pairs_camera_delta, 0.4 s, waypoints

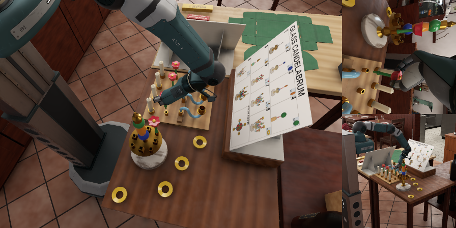R -24 -66 790, -33 -5 94, -83 50 -26, 27, tips 15 23 124, 21 64 126, 4 66 125. Base. Camera 799, -5 -52 -86

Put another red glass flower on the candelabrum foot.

position x=+37 y=+46 z=-86 rotation rx=+0.8 ry=+5.1 rz=+7.7 grip=-15 thumb thumb_x=+0 thumb_y=+11 thumb_z=-2 index index_x=-1 index_y=-7 index_z=-2 middle middle_x=+0 middle_y=-3 middle_z=-1 | base forward=+0 left=+0 turn_left=+0.0
